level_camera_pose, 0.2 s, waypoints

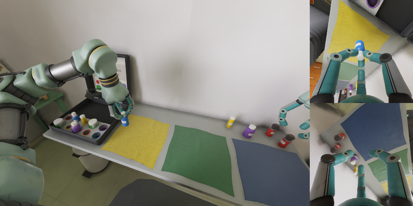R 483 306 274, 0 100 0, -98 0 -21, 45, tips 0 -31 147, 27 15 147, -27 15 147. L -133 330 380, 11 99 10, -64 -1 77, 14, tips 0 13 146, 15 -8 146, -12 -7 146. Base. Head 20 36. Camera 477, 0 59 81, 100 0 0
R621576319500600500402500479045t500500500i500500500m500500500 L467582345511599510436499577014t500500500i500500500m500500500 B500500500 E500500

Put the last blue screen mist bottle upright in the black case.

L452582343510599509436499577000t500493496i491505495m510505495
